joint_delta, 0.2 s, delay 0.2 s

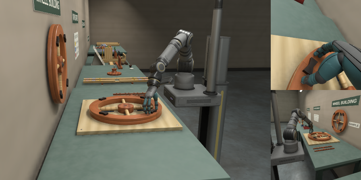R joints -69 39 -22 88 44 22 -22, 380 475 64, -12 12 -99, 70 71 1, 62, tips 13 3 105, 18 75 106, 4 80 105. Torso joints 523. Base. Camera 629 1592 463, -14 -96 -26, -99 14 1

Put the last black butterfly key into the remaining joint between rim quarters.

R484481477496481525523499t500500500i500501500m500496501 B500500500
